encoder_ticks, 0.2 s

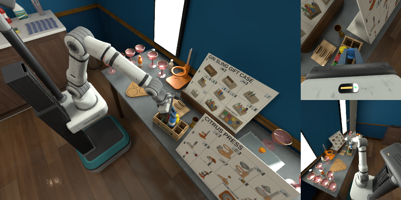R joints 61 22 98 8 27 -13, 381 -558 184, 31 -44 -84, -81 -58 0, 20. Torso joints 400. Base. Camera 9 -796 857, 40 47 -79, 77 -64 0
2747,2298,3167,2142,2360,1896,20,400,0,0,2048

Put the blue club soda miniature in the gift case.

2746,2304,3175,2145,2346,1892,0,401,0,0,2048
